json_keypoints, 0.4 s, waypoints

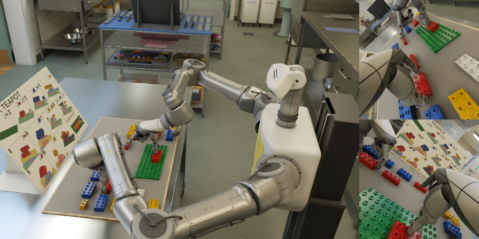R 576 -44 909, 27 2 -96, 96 9 27, 72, tips 9 -9 133, 16 111 134, 7 47 80, -11 44 71. L 640 148 878, 0 0 -100, -2 100 0, 40, tips 12 -11 134, 17 -85 135, 7 -49 67, -11 -47 60. Base. Camera 241 1046 1702, 14 -85 -50, -98 -18 3
{"right": {"points": [543.1, -47.2, 1024.6, 531.9, -48.5, 896.5, 620.0, -40.3, 921.8], "thumb": [8.9, -9.1, 133.3], "index": [16.0, 111.4, 134.5], "middle": [7.0, 46.7, 80.1], "ring": [-10.6, 43.5, 71.2]}, "left": {"points": [639.5, 147.3, 997.5, 638.9, 177.7, 877.6, 640.1, 117.9, 877.4], "thumb": [12.1, -11.1, 133.9], "index": [16.7, -85.2, 135.1], "middle": [7.1, -49.0, 67.4], "ring": [-10.9, -47.1, 60.0]}, "base": [0.0, 0.0, 0.000]}

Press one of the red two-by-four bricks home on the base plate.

{"right": {"points": [543.2, -48.1, 1028.5, 531.3, -49.1, 899.8, 622.6, -40.7, 926.8], "thumb": [7.9, -12.8, 132.4], "index": [16.1, 111.7, 134.5], "middle": [7.0, 46.9, 79.5], "ring": [-10.7, 43.9, 71.5]}, "left": {"points": [638.7, 142.2, 1014.9, 638.0, 165.0, 895.0, 639.0, 120.3, 894.8], "thumb": [14.1, -30.0, 132.1], "index": [18.1, -68.3, 132.3], "middle": [7.1, -48.2, 68.0], "ring": [-10.9, -47.2, 60.0]}, "base": [0.0, -0.1, -0.001]}
